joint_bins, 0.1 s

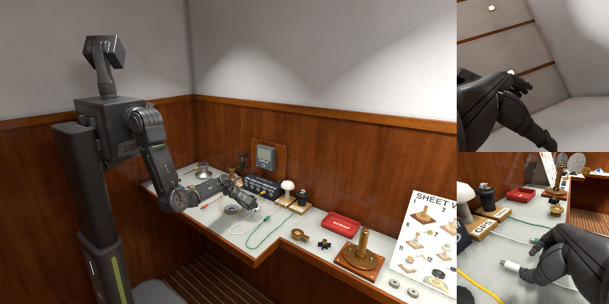R joints -5 20 -2 91 -28 -64 123, 469 -417 49, 59 -5 -81, -9 -100 0, 14, tips 12 20 105, 13 58 105, 5 36 62, -8 34 56, -18 32 50. L joints -22 13 -10 135 12 47 -87, 354 201 487, 52 50 69, 6 79 -61, 81, tips 13 10 103, 18 -89 104, 3 -90 105, -11 -90 102, -24 -88 86. Torso joints 917. Base. Camera -415 -1002 731, 72 60 -35, 63 -78 -3

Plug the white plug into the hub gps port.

131 127 127 122 127 131 129 45 128 128 128 128 128 128 128 128 128 128 128 128 128 128 128 128 128 128 128 128 128 128 255 128 128 128 128 128 128 128 128 128 128 128 128 128 128 128 128 128 128 128
